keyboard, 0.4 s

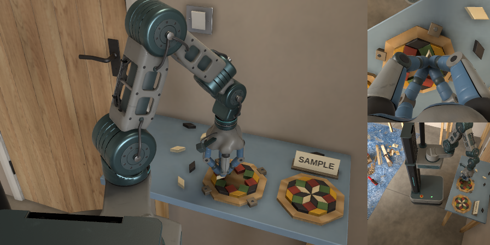R 105 759 830, 0 100 0, 0 0 100, 5, tips 0 -12 157, 13 0 158, 0 12 158, -13 0 157. Base. Camera 1626, -1 58 81, 100 1 0

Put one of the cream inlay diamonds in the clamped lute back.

> d19 f4 s7 q1 x5
